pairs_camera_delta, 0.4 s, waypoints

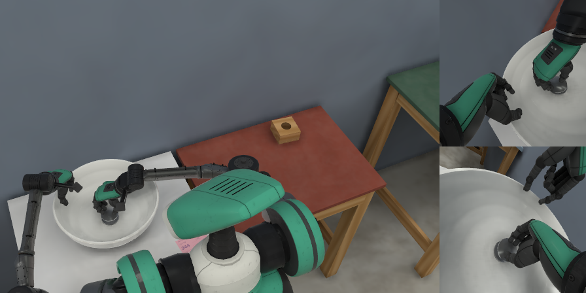R -373 216 1666, -6 67 74, -98 -17 8, 22, tips 15 28 125, 21 65 125, 4 64 125, -13 66 122, -28 68 109. L -483 156 1588, -4 67 74, -11 73 -67, 23, tips 15 -20 124, 16 -74 126, 6 -44 74, -10 -41 66, -21 -39 60. Base. Camera 1470, 5 -67 -74

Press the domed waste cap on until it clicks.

R: position x=+1 y=+7 z=+8 rotation rx=-0.1 ry=+0.3 rz=-0.2 grip=+2 thumb thumb_x=+0 thumb_y=-1 thumb_z=+0 index index_x=+0 index_y=+2 index_z=+0 middle middle_x=+1 middle_y=+4 middle_z=+2 ring ring_x=+0 ring_y=+1 ring_z=+0 little little_x=+0 little_y=+1 little_z=+0 | L: position x=+0 y=+0 z=+1 rotation rx=+0.0 ry=+0.4 rz=+0.5 grip=+1 thumb thumb_x=-1 thumb_y=+1 thumb_z=+0 index index_x=+0 index_y=+0 index_z=+0 middle middle_x=+0 middle_y=+0 middle_z=+0 ring ring_x=+0 ring_y=+0 ring_z=+0 little little_x=+1 little_y=+0 little_z=-1 | base forward=+0 left=+0 turn_left=+0.0
